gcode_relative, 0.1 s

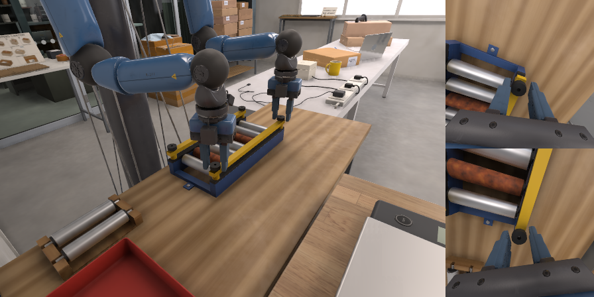R 442 -128 95, 0 0 -100, 91 42 0, 34. L 450 212 95, 0 0 -100, 98 18 0, 34. Base. Camera 766 -497 435, -54 66 -52, 79 61 -4

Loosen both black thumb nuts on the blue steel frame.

T1 G91 G1 X0.0 Y0.0 Z0.0 A0.0 B0.0 C-13.0 S34.4
T2 G91 G1 X-0.4 Y0.2 Z0.3 A0.0 B0.0 C-12.7 S33.6
